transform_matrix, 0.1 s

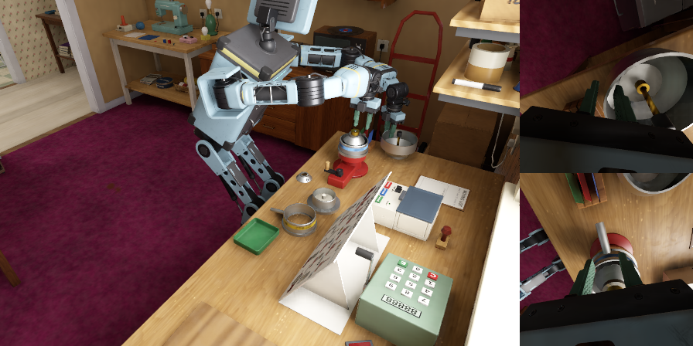R 541 30 942, -1 -1 -100, 99 -16 -1, 40. L 637 209 828, 0 0 -100, 73 -69 0, 26. Base. Camera 790 -1383 1687, -38 72 -58, 90 44 -3
right matrix: 0.163 0.987 -0.008 0.541 0.987 -0.163 -0.009 0.030 -0.010 -0.006 -1.000 0.942; gripper: 0.040
left matrix: 0.687 0.727 -0.002 0.637 0.727 -0.687 -0.002 0.209 -0.003 -0.001 -1.000 0.828; gripper: 0.026
base: 0.000 0.000 0.000

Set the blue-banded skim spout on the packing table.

right matrix: 0.142 0.990 0.001 0.542 0.990 -0.142 -0.006 0.030 -0.006 0.002 -1.000 0.938
left matrix: 0.687 0.727 -0.001 0.637 0.727 -0.687 -0.001 0.209 -0.002 0.000 -1.000 0.829
